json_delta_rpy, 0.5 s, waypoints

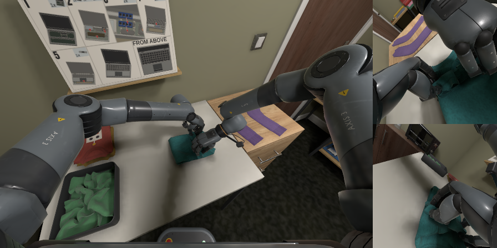R 473 -70 39, -5 23 -97, -24 94 24, 12, tips 17 34 123, 25 62 125, 6 63 125, -14 61 121. L 591 -41 36, -6 18 -98, -30 94 19, 12, tips 17 -33 122, 25 -60 126, 6 -62 126, -14 -62 122. Base. Head 0 49. Camera 129 0 638, 66 0 -75, 0 -100 0

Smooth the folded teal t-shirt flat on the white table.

{"right": {"position": {"x": 2.1, "y": -7.0, "z": 0.0}, "rotation": {"roll": -5.3, "pitch": -1.3, "yaw": 0.0}, "grip": 0.34, "thumb": {"thumb_x": 0.3, "thumb_y": -12.4, "thumb_z": 0.9}, "index": {"index_x": 0.8, "index_y": 9.0, "index_z": 0.2}, "middle": {"middle_x": 0.0, "middle_y": 8.0, "middle_z": 0.1}, "ring": {"ring_x": -1.1, "ring_y": 10.5, "ring_z": 0.0}}, "left": {"position": {"x": 1.9, "y": -7.5, "z": 0.2}, "rotation": {"roll": -5.4, "pitch": -1.8, "yaw": 0.1}, "grip": 0.34, "thumb": {"thumb_x": -0.3, "thumb_y": 10.7, "thumb_z": 1.4}, "index": {"index_x": 0.9, "index_y": -11.3, "index_z": -0.8}, "middle": {"middle_x": 0.0, "middle_y": -9.6, "middle_z": -1.3}, "ring": {"ring_x": -1.2, "ring_y": -9.7, "ring_z": -1.1}}}
